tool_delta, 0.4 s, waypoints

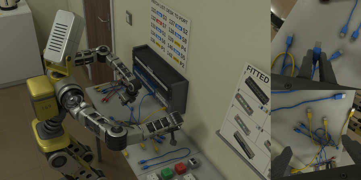R 124 1060 1132, -23 85 48, -90 0 -44, 100. L -71 1140 1490, -31 88 37, 75 -1 66, 14. Base. Camera 1245, 0 57 82, 100 0 0

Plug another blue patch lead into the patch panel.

R500500500 L513543431474503546486 B500500500
